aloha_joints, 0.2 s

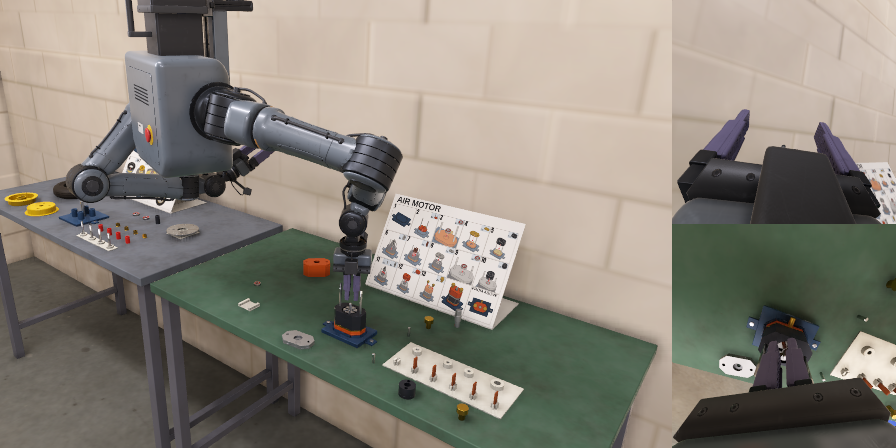R joints 75 63 -111 119 -62 -22 -89, 327 -305 957, 0 0 -100, 78 -63 0, 12. L joints -52 -6 1 138 -7 35 -4, 328 233 1246, 86 0 51, 0 -100 0, 94. Torso joints 588. Base. Camera -401 -1396 1640, 49 80 -35, 85 -52 2
[-0.911, -0.107, 0.020, 2.407, -0.130, 0.610, -0.071, 1.00, 1.313, 1.094, -1.944, 2.080, -1.079, -0.390, -1.555, 0.13, 0.588, 0.000, 0.000, 0.000]

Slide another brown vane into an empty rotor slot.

[-0.911, -0.107, 0.020, 2.406, -0.130, 0.612, -0.071, 1.00, 1.410, 1.183, -1.904, 2.166, -1.192, -0.319, -1.499, 0.16, 0.588, 0.000, 0.000, 0.000]
